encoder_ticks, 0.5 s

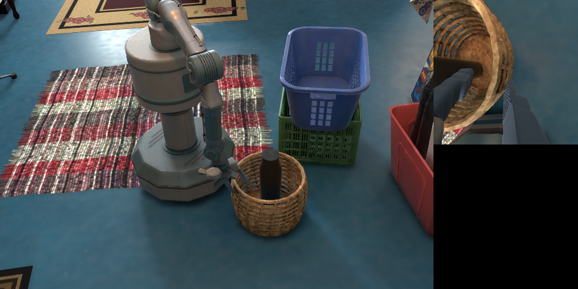R joints 27 97 89 133 17 49, 439 -145 244, 19 14 -97, -47 -85 -22, 60. Torso joints 25. Camera 1317 -1184 1694, -51 56 -66, 78 62 -8
2351,3150,3055,3561,2243,2607,60,25

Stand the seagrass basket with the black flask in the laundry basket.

2345,3225,2958,3517,2230,2661,60,25
